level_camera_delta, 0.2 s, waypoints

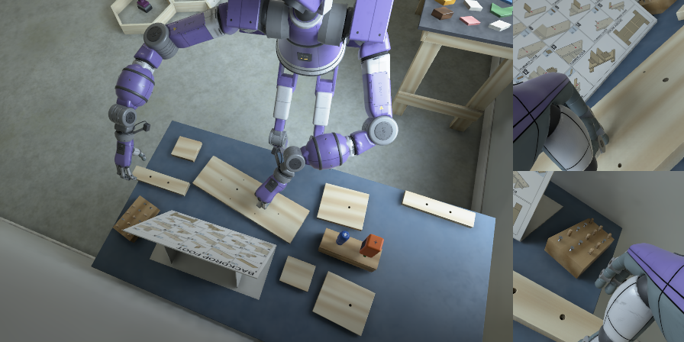R -538 1108 531, 7 100 -2, -36 0 -93, 68, tips 15 5 124, 21 88 126, 4 89 125, -12 89 122. L -67 1165 402, -15 98 -15, 71 21 67, 0, tips 21 -44 80, 18 -46 124, 6 -44 75, -10 -40 66. Base. Camera 1194, -7 91 41, 100 8 0

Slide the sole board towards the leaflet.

R500500500500500500501t500500500i500501500m500500500r500500500 L501482501500500500500t500499500i501505498m500500500r500500500 B500500500
